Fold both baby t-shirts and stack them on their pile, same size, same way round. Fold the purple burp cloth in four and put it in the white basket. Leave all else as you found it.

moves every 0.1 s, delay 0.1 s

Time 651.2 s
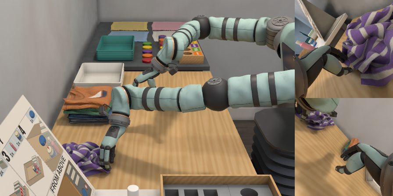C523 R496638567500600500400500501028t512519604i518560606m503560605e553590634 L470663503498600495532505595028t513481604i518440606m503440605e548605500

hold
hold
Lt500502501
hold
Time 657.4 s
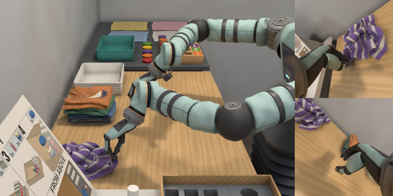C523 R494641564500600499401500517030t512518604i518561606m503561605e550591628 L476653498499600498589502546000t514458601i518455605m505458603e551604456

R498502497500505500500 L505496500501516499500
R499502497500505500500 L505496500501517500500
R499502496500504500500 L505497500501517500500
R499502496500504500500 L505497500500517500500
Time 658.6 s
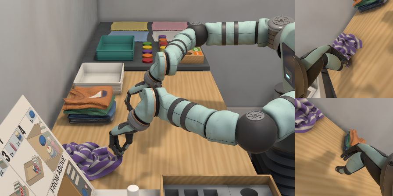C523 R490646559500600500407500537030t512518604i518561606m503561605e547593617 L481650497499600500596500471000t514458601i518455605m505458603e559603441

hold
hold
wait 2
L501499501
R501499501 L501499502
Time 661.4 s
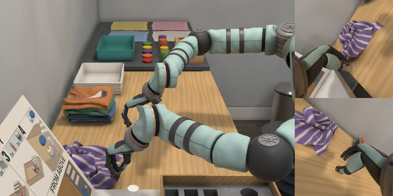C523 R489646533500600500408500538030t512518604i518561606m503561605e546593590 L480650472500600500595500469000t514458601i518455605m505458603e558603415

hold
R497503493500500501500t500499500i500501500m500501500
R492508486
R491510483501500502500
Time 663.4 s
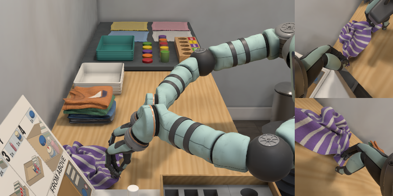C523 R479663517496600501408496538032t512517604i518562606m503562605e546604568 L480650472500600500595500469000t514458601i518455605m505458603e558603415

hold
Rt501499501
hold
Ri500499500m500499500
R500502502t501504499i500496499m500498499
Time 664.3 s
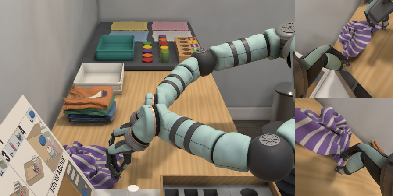C523 R479663518496600501408496538027t512518604i518558605m503559605e546604568 L480650472500600500595500469000t514458601i518455605m505458603e558603415

R499501502t503526491i499485495m500492498
R500499502t502522491i500486495m500491498
R501498502501500501500t501514494
R500499502t501508497i500492497m500495499
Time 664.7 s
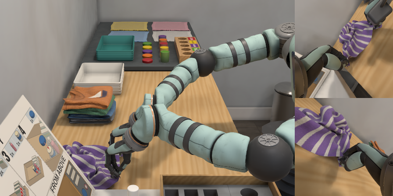C523 R478664518496600502408495538000t514542598i518546602m503550602e546605568 L480650472500600500595500469000t514458601i518455605m505458603e558603415

R500498501500500501500t499483507i500506503m500504503
R500498501i500507503
R500499502500500501500t500487505i500505502m500503502
R500499502t500493502i500502501m500501501
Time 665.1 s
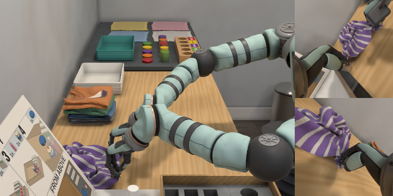C523 R477663518494600502408494538006t513533603i518551605m503551604e546605567 L480650472500600500595500469000t514458601i518455605m505458603e558603415

R500500502501500501500t500496502i500499501m500499501
R500500502501500502500t500501500i500498499m500499500
Rt501512496i499492497m500496498
R500501502500500502500t503524489i499484493m500492496
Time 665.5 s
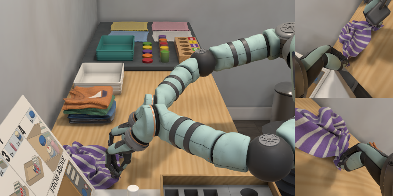C523 R477663519492600503408492538006t513531604i518550605m503551605e546605567 L480650472500600500595500469000t514458601i518455605m505458603e558603415

R499500502501500503500t504528484i499482491m501490495
R499498502502500503500i499484492
R500498501502500504500t504520488
Ri499484492
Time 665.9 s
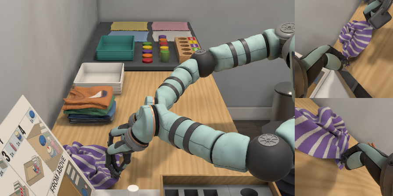C523 R475664519489599505408488538000t513543599i518545603m504545602e547605567 L480650472500600500595500469000t514458601i518455605m505458603e558603415

Rt500492505i499501502m499501503
Rt500493505
Rt500495504i500499501m499499502
Rt500500502i500496500m500497501
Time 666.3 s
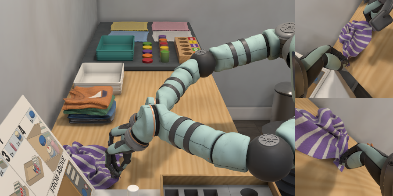C523 R475663519487599505409486538000t512539603i517547605m503545605e547605567 L480650472500600500595500469000t514458601i518455605m505458603e558603415

Rt500501501i500495500m500496500
Rt501502501i500494500m500495500
Ri500492498m500494500
Rt501503499m500497499
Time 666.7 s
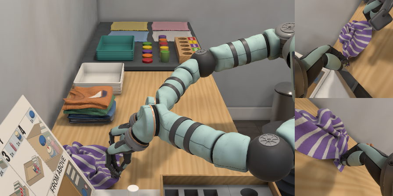C523 R475663519487599506409486538000t512539605i518546607m503542606e547605567 L480650472500600500595500469000t514458601i518455605m505458603e558603415

Rt502518493i498484494m501492497
Rt505531483i497478488m502489493
Rt507537478i496474485m502487492
hold
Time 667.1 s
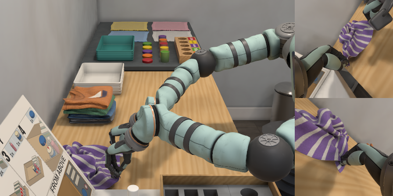C523 R475663519487599506409486538000t511542604i518540605m503539605e547605567 L480650472500600500595500469000t514458601i518455605m505458603e558603415

Rt507533479m502489493
hold
Ri496477486
R502500501 L503495500
Rt507530481 L505489499500502500500
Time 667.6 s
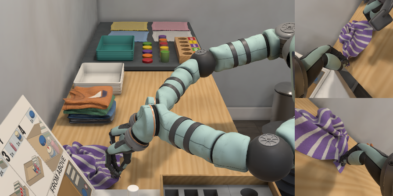C523 R475663519487599506409486538000t512545603i518540605m503538604e547605567 L480650472500600500595500469000t514458601i518455605m505458603e558603415

L506485499500503500500
L506484499500502500500
L507485499499502500500
L507486498499503500500
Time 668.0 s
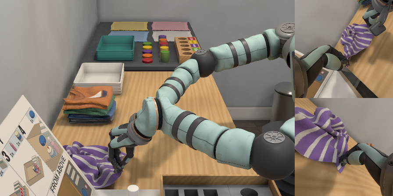C523 R475663519487599506409486538000t512545603i518540605m503538604e547605567 L482645471500600500594500466000t514458601i518455605m505458603e559600413

L506487498
L506487499500502499500
L505490499500502499500
hold
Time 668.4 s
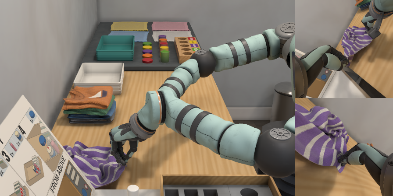C523 R475663519487599506409486538000t512545603i518540605m503538604e547605567 L485640470500600500593500462000t514458601i518455605m505458603e560597410

R502497501499500499500t506525484i496480489m501492495 L501500503
R502493501499500498500t503512494i498489495m501496498 L500504506
R502490501498500497500t501494500i499501499m500505500 L500504506
R504489500497500495500t501488502i500508501m500509501
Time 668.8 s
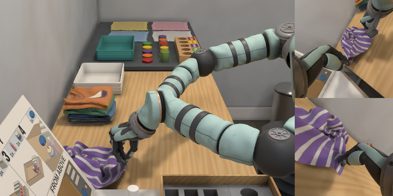C523 R476662519489599505408488538000t512545603i518541605m504538605e546605567 L485641471500600500592499462000t514458601i518455605m505458603e560597411

R505490500498500495500t501489502i500503500m500506501
R504492500499500496500t501486503i500506501m500507502
R504495500499500497500t500485502i501506501m500508502
R504497500499500498500t500482503i501509502
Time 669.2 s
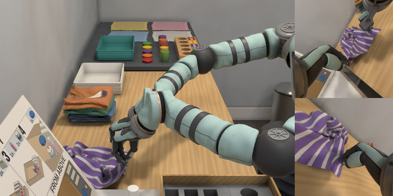C523 R477659518496600502408495538000t512543601i518544605m504541603e546603568 L485641471500600500592500462000t514458601i518455605m505458603e560598411

R504498500t499485502i501506501m499509502
Rt500488501i500508500m499510501
R503498501t500487500i499512499m500513500 L501498501
Rt500484501i499516500m500515500e500497498
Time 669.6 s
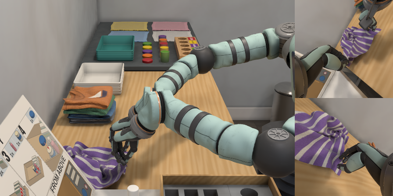C523 R478658518497600501408497538017t512524604i519554606m503554606e546602568 L485641471500600500592499462000t514458601i518455605m505458603e560598411

Ri499513500m500513500
Rt501493500i499507499
Rt501497500
hold
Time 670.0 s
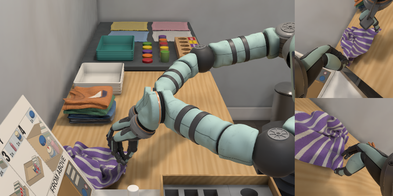C523 R478658518497600501408497538044t512511604i518568605m503568606e546601569 L485641471500600500592499462000t514458601i518455605m505458603e560598411

Rm501500499
R503499501500497500500
R504500502500493500500
R504500503500491501500
R504500504500491501500
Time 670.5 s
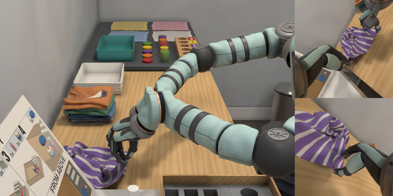C523 R479659518497600501406497533046t513510605i518569605m504568605e546602571 L485641471500600500592500462000t514458601i518455605m505458603e560598411

R504503503500494500500
R502507501
R501507500
R501505500
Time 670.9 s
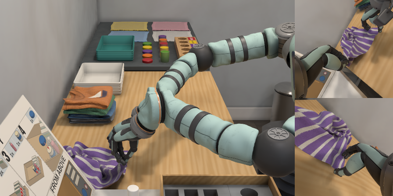C523 R480661519496600501403496525046t513510605i518569605m504568605e546603574 L485641471500600500592499462000t514458601i518455605m505458603e560598411

R502504501
R502503502
R501502502
hold
